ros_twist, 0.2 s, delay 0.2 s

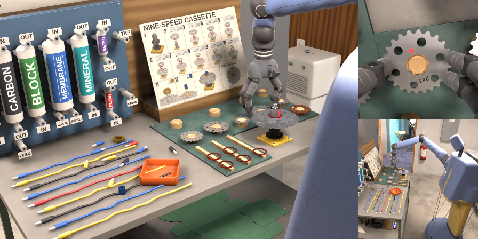R 714 -619 865, 0 1 -100, 40 92 1, 70, tips 0 -45 177, 15 47 178, -15 47 178. Camera -172 675 1521, 65 -64 -41, -72 -69 -5

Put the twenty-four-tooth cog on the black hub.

twist: {linear: {x: -0.002, y: 0.002, z: 0.064}, angular: {x: 0.00, y: 0.00, z: 0.00}}
gripper: {position: 0.055}
thumb: {thumb_x: 0.000, thumb_y: 0.000, thumb_z: 0.000}
index: {index_x: 0.000, index_y: 0.000, index_z: 0.000}
middle: {middle_x: 0.000, middle_y: 0.000, middle_z: 0.000}
